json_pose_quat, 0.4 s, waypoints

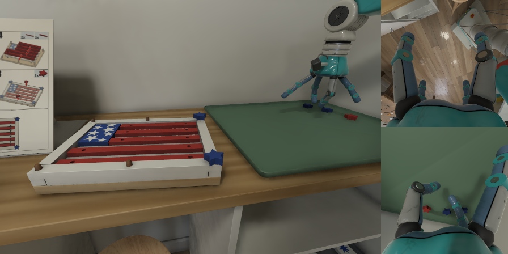R 308 -663 62, 1 0 -100, 65 -76 1, 27, tips 0 -20 123, 96 0 108, 0 21 123, -96 0 109. L 332 249 203, 0 0 -100, 0 -100 0, 126, tips 0 73 123, 73 0 123, 0 -73 123, -73 0 123. Base. Head -38 24. Camera 149 -57 201, 72 -56 -41, -62 -79 0
{"right": {"position": [0.308, -0.663, 0.062], "rotation": [0.001, 0.938, 0.346, 0.007], "gripper": 0.027, "thumb": [0.000, -0.020, 0.123], "index": [0.096, 0.000, 0.108], "middle": [0.000, 0.021, 0.123], "ring": [-0.096, 0.000, 0.109]}, "left": {"position": [0.332, 0.249, 0.203], "rotation": [0.000, 1.000, 0.000, -0.001], "gripper": 0.126, "thumb": [0.000, 0.073, 0.123], "index": [0.073, 0.000, 0.123], "middle": [0.000, -0.073, 0.123], "ring": [-0.073, 0.000, 0.123]}, "base": [0.000, 0.000, 0.000], "head": [-0.663, 0.420]}

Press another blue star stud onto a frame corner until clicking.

{"right": {"position": [0.306, -0.773, 0.056], "rotation": [0.001, 0.994, 0.110, 0.008], "gripper": 0.028, "index": [0.095, 0.000, 0.109], "ring": [-0.095, 0.000, 0.109]}, "left": {"position": [0.332, 0.248, 0.203]}}
